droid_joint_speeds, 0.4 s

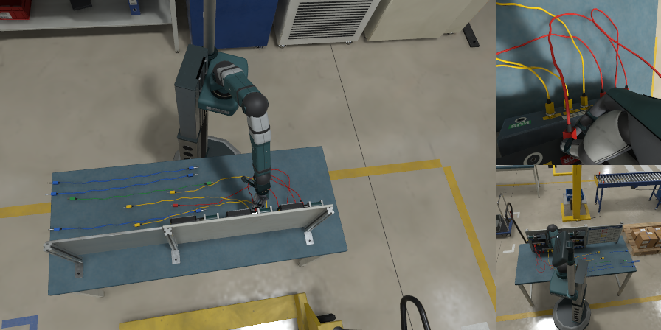R joints 56 51 103 4 -115, 347 -483 1083, -15 -74 -65, 55 48 -68, 2, tips 20 36 124, 17 61 126, 7 45 63. Torso joints 936. Base. Camera 220 -981 2802, 2 38 -92, 97 21 11

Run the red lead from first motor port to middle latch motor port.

[0.00, 0.00, 0.00, 0.00, 0.00, 0.86, -0.011, -0.023, 0.001, -0.003, 0.018, -0.002, 0.000, -0.001, 0.014, 0.000, 0.000, 0.000, 0.000]
